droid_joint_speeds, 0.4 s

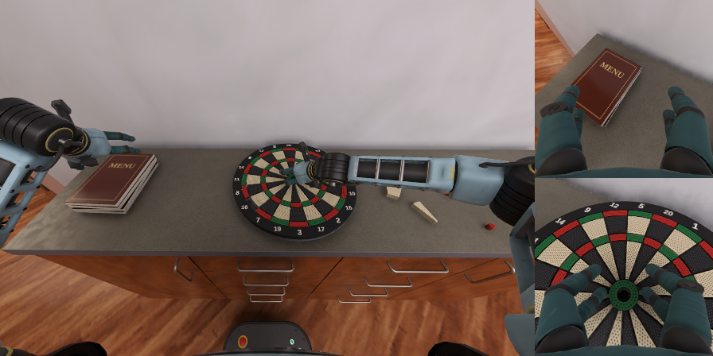R joints 95 43 -113 105 -132 36 -33, 589 -90 59, 62 35 -70, 50 -87 1, 57, tips 19 -37 131, 19 36 131, -19 33 131, -19 -33 130. L joints 24 63 0 122 -140 99 -41, 510 435 218, 61 35 -71, 50 -87 0, 112, tips 19 66 131, 19 -66 131, -19 -66 131, -19 66 131. Torso joints 743. Base. Head 0 47. Camera 133 1 523, 68 0 -73, 0 -100 0

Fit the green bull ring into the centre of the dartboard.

[0.03, 0.01, 0.00, 0.00, 0.05, 0.00, -0.03, 0.49, 0.000, 0.000, 0.000, 0.000, 0.000, 0.000, 0.000, 0.000, 0.000, 0.000, 0.000, 0.000, 0.00, 0.00, 0.00, 0.00, 0.00, 0.00, 0.00, 0.00, 0.000, 0.000, 0.000, 0.000, 0.000, 0.000, 0.000, 0.000, 0.000, 0.000, 0.000, 0.000, 0.000, 0.000, 0.000, 0.000, 0.00, 0.00]
